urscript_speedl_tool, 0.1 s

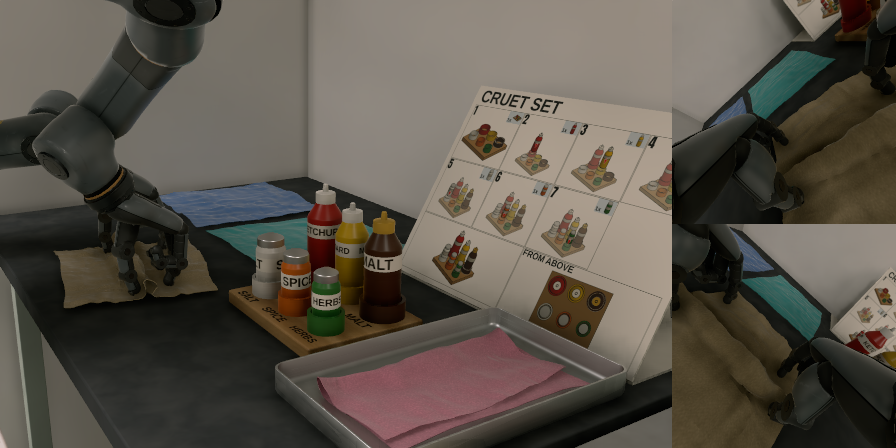R -245 372 992, -2 100 -2, 81 3 58, 22, tips 17 20 124, 26 73 125, 6 44 75, -13 41 66. L -315 372 1167, -3 100 -1, -88 -3 -47, 42, tips 16 -8 124, 27 -89 125, 6 -44 75, -13 -40 67. Base. Camera 390, 0 28 96, 100 -1 0

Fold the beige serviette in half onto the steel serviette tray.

speedl(in_tool([0.000, 0.000, 0.000, 0.00, 0.00, 0.00]), a=5) # right
rq_move(195) # right
set_thumb([0.000, 0.000, 0.000]) # right
set_index([0.003, 0.014, 0.002]) # right
set_middle([0.000, 0.000, 0.000]) # right
set_ring([0.000, 0.000, 0.000]) # right
speedl(in_tool([0.000, 0.000, 0.000, 0.00, 0.00, 0.00]), a=5) # left
rq_move(150) # left
set_thumb([0.008, -0.014, 0.000]) # left
set_index([0.000, 0.039, 0.003]) # left
set_middle([0.000, 0.000, 0.000]) # left
set_ring([0.000, 0.000, 0.000]) # left
set_base([0.000, 0.000, 0.00])
